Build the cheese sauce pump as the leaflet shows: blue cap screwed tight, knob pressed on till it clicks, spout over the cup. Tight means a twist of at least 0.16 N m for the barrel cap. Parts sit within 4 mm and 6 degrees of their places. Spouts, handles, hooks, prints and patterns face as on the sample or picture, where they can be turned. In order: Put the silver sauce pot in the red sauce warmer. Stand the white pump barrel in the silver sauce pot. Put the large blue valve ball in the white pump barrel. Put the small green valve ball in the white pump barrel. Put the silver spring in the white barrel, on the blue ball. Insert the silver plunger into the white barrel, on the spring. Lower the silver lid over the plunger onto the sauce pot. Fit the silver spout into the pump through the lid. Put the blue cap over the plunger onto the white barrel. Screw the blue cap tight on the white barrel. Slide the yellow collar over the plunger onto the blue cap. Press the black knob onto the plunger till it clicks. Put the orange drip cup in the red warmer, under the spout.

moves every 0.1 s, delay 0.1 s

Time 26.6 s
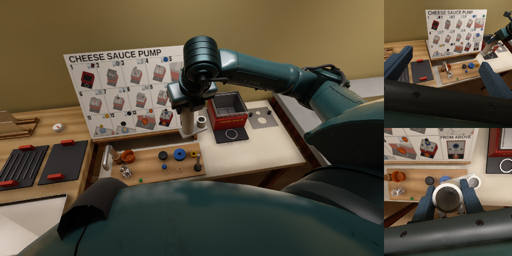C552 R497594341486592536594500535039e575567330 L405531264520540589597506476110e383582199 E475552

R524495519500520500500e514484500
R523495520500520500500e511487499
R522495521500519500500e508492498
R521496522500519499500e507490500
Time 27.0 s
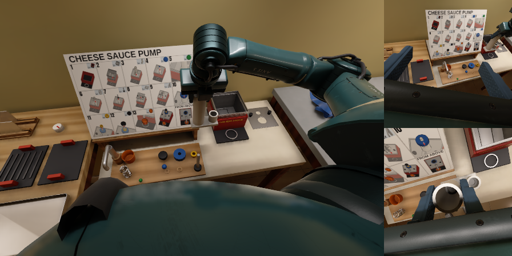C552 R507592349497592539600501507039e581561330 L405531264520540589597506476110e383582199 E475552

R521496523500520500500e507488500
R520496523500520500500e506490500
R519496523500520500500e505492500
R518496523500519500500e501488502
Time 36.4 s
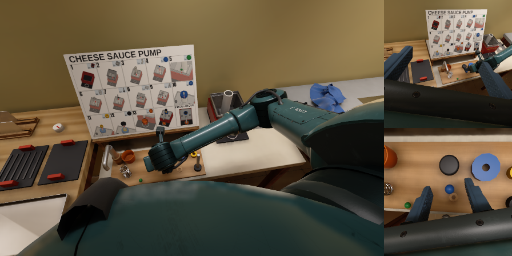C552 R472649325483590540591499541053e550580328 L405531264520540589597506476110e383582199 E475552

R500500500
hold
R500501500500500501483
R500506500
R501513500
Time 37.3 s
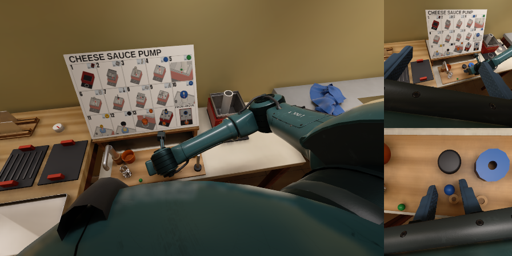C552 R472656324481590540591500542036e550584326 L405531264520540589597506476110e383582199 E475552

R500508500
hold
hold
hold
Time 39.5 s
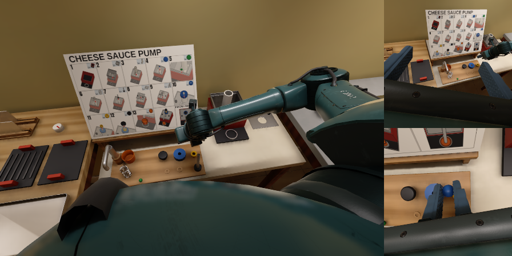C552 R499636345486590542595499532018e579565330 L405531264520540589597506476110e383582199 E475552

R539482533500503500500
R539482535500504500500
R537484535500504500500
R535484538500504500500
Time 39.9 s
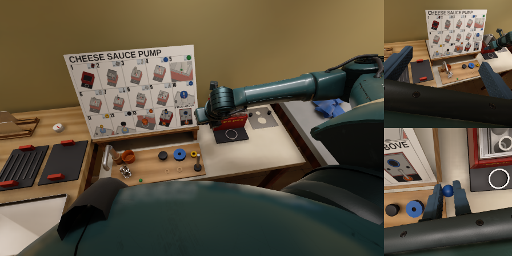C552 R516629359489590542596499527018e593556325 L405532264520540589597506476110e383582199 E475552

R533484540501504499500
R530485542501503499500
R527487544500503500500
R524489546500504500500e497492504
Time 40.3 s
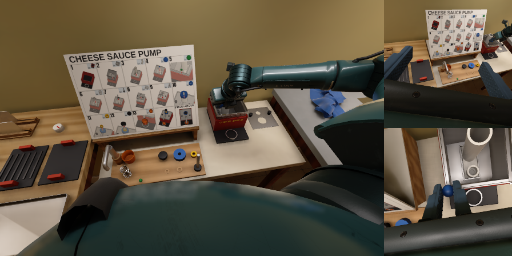C552 R530623375492590543597498522018e599551321 L405532264520540589597506476110e383582199 E475552

R520493544500504500500
R516499539501503500500
R512507527
R507513514500501500500
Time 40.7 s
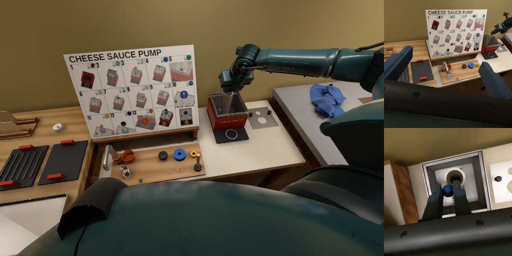C552 R538620393494590543598498517018e597549323 L405532264520540589597506476110e383582199 E475552

R503512504500501500500
R500506501
hold
hold
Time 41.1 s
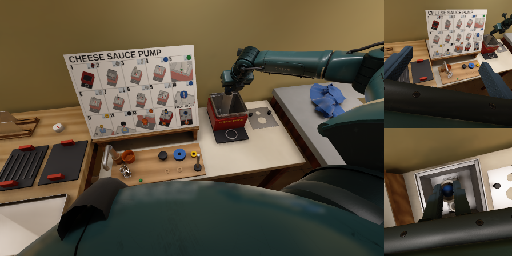C552 R540624397494590544599498516018e595551324 L405532264520540589597506476110e383582199 E475552

hold
R500502499
R500503498
hold
R500501499
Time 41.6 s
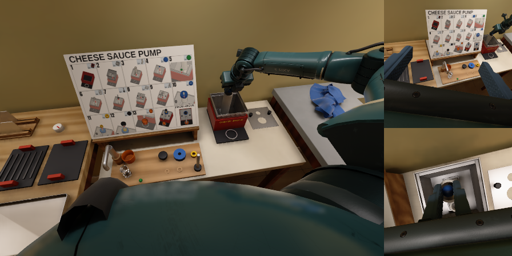C552 R540624397494590544599498516018e595551324 L405532264520540589597506476110e383582199 E475552

hold
hold
R500498500500500500514
R500496500
R499490499500499500500
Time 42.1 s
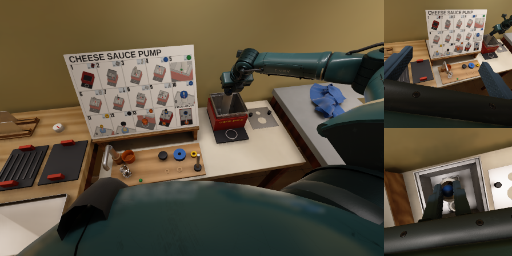C552 R540625396494590544599498516019e596551324 L405532264520540589597506476110e383582199 E475552

R497484495500498500500
R491481484500497500500
R484483472500496500500
R478493461500494500500
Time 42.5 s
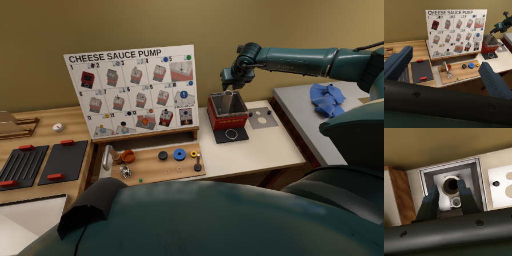C552 R538619394493590544598498519032e597550323 L405532264520540589597506476110e383582199 E475552

R474502455500494500500
R472510454499494500500
R469513455499494500500e494506504
R466516457500493500500e488508508
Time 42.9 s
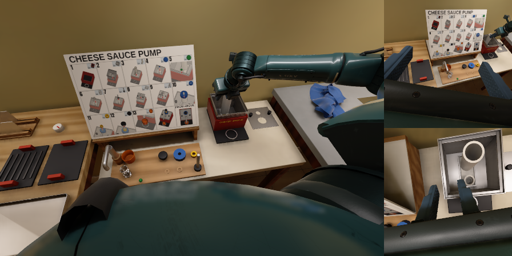C552 R528618376490590543596499527032e600550321 L405532264520540589597506476110e383582199 E475552

R464515460500493500500e483510511
R462516462499494500500e478514513
R460517463499494500500e474517514
R459517463500494500500e469519514
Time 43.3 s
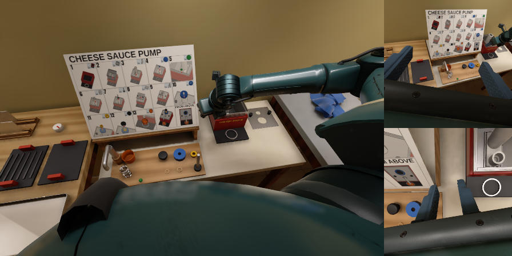C552 R513624359485590542593499535032e593554325 L405531264520540589597506476110e383582199 E475552

R459516465500494500500e465520513
R458517466500493500500e462520512
R457518467499493500500
R456517468500494500500
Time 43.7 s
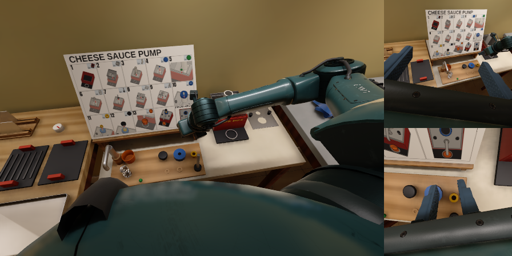C552 R496631344482590540590499544032e579562331 L405532264520540589597506476110e383582199 E475552

R456517468500494501500
R456517468500493501500
R457517469499494500500e454519497
R457517468499494500500e453517495
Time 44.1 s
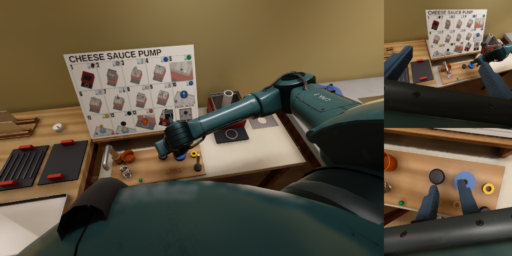C552 R478638331477590538585499552032e561572332 L405531264520540589597506476110e383582199 E475552

R456517468500494500500e454517491
R458516469500494500500e457516488
R461515472500494500500e461514486
R470512479500495501500e471510488
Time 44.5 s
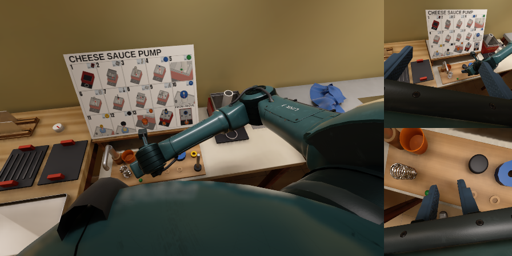C552 R460645317475590536581499559032e541579328 L405531264520540589597506476110e383582199 E475552

R480508485500497501500
R490504492
hold
hold
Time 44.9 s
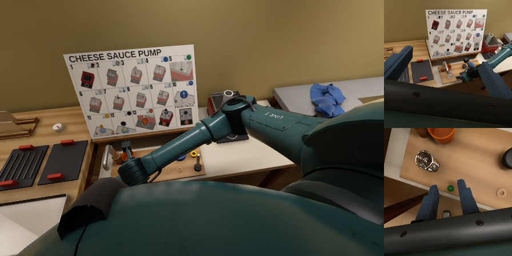C552 R451649311472590535578500563032e531583324 L405531264520540589597506476110e383582199 E475552

hold
R500506501
R501514501
R501520500
R501522500
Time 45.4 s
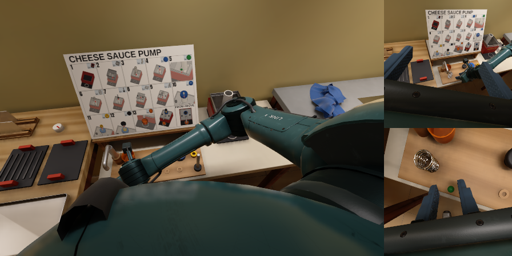C552 R451652311472590535578500563032e532584324 L405531264520540589597506476110e383582199 E475552

R500520500
R501516500
R501508500
hold
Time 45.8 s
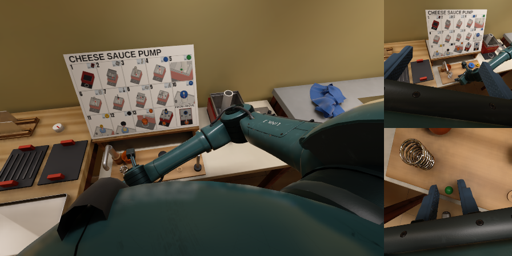C552 R451660311472590534578500563032e532587321 L405531264520540589597506476110e383582199 E475552

R500501500
hold
R500501500500500500476
hold
hold
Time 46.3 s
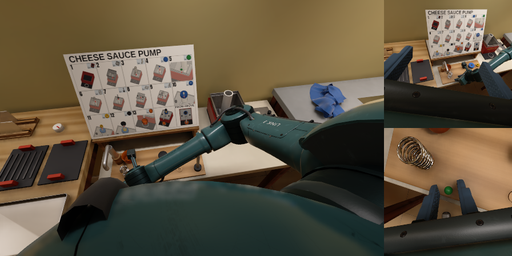C552 R451660311472590535577500563025e532587321 L405531264520540589597506476110e383582199 E475552

hold
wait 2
R500499501
R501491501
R504480503499501499500
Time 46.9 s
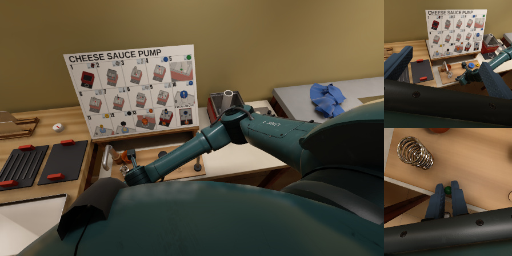C552 R451660311472590535578500563012e532587321 L405531264520540589597506476110e383582199 E475552

R516471509499504499500
R529468515499506499500e527482519
R540472521498506499500e538480519
R545478523498506499500e544481516
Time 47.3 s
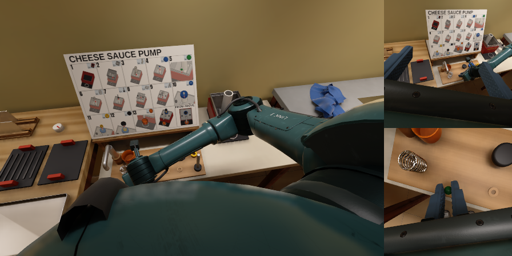C552 R457650314474590535580500559012e538582326 L405531264520540589597506476110e383582199 E475552

R548483525499507499500e548482512
R549486526499507499500
R548487528498506499500
R547488529498506499500
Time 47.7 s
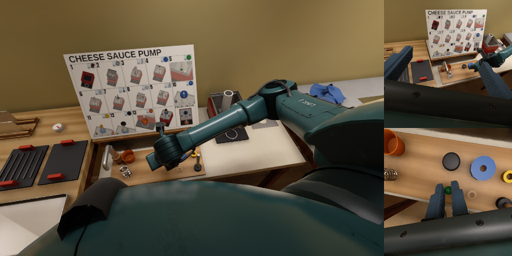C552 R474643323478591535585500553012e557575331 L405531264520540589597506476110e383582199 E475552

R546488531499507499500
R545488533499507499500e543476495
R544488535498506499500e540474493
R542488536498506499500e537476491
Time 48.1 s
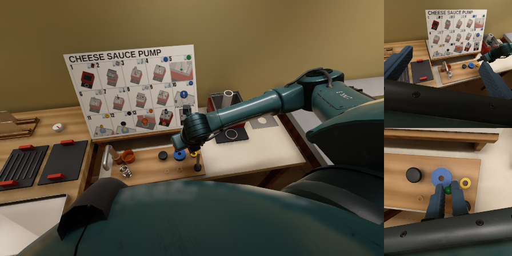C552 R494638335483592534590500544012e577566330 L405531264520540589597506476110e383582199 E475552

R541489538499507499500e533480489
R540489539499507499500e527482489
R539489540498507499500
R538490541498506499500
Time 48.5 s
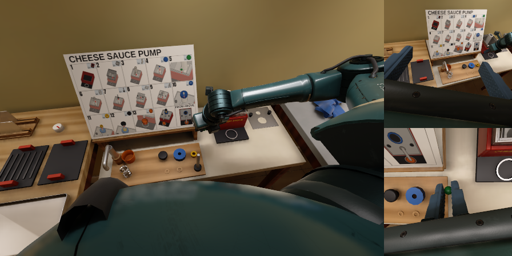C552 R513632353488593533594500535012e591557326 L405531264520540589597506476110e383582199 E475552

R538491541499506499500
R538494541499507499500
R538498542499507499500
R536504540499506499500
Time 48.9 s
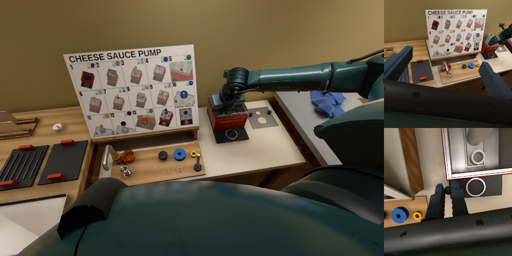C552 R529629370492594532597500526012e598552322 L405531264520540589597506476110e383582199 E475552

R529514532499506499500
R519525522499505500500e492506505
R509533511e490508506
R503535503
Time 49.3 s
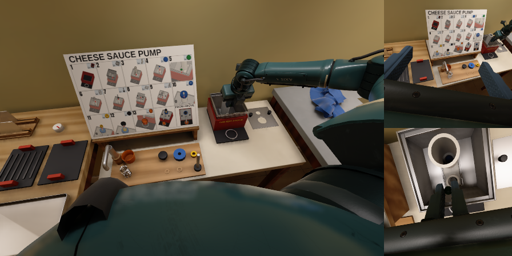C552 R541634383495595530598499517012e597553322 L405531264520540589597506476110e383582199 E475552

R500531500
R500524500
R499513500
hold
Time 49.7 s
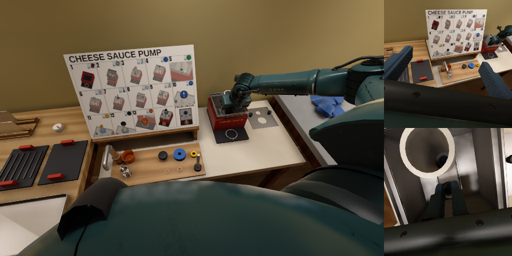C552 R542647384495595530599499517012e594558324 L405531264520540589597506476110e383582199 E475552

hold
R500500500
R500500500500500500518
R500499500
R500496500
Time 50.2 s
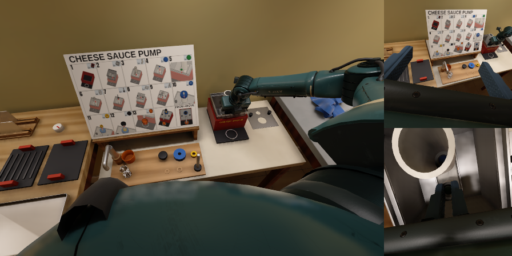C552 R542648384495595530599499517015e593558324 L405531264520540589597506476110e383582199 E475552

R500489500
R500482500
R500473500
R499467498
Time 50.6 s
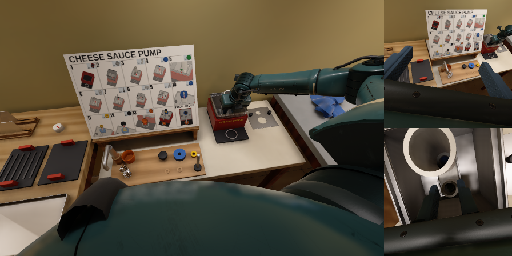C552 R542645384495595531599499517030e595557323 L405531264520540589597506476110e383582199 E475552

R494465492500495500500
R487468484501490501500
R478479472501486501500
R470489462501485501500
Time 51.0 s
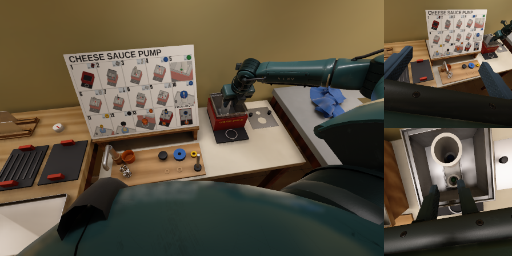C552 R539630381493595531597500524030e599552321 L405531264520540589597506476110e383582199 E475552

R464499457501484501500
R461504458502484502500e495502504
R458507461502484502500
R455507464501483502500
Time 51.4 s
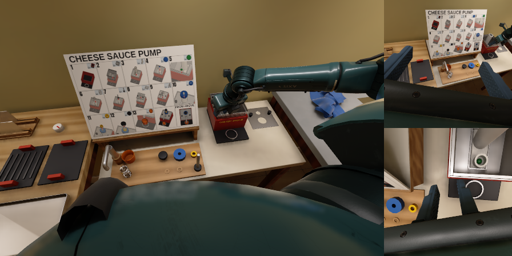C552 R526628364484594530589501545030e600551320 L405531264520540589597506476110e383582199 E475552

R453508467501484502500
R451508469501484502500
R450508470501484502500
R450507473501484502500e466511516
